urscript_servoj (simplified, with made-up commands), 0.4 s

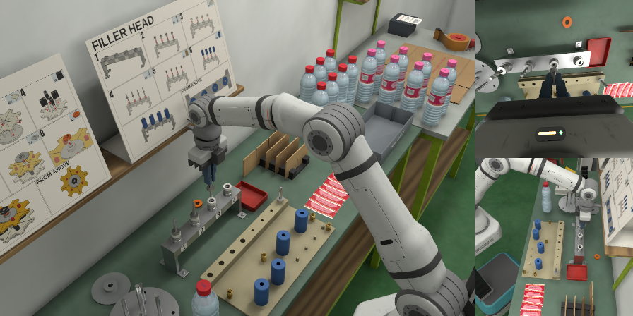R joints 57 37 74 0 68 -5, 402 -529 211, 0 0 -100, -79 -61 0, 7. Torso joints 523. Base. Camera 590 449 1084, -21 -75 -63, -96 27 -1
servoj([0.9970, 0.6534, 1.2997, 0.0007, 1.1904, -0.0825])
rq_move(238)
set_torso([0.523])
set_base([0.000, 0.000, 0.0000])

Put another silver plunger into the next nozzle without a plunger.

servoj([0.9966, 0.6621, 1.3128, -0.0013, 1.1704, -0.0815])
rq_move(254)
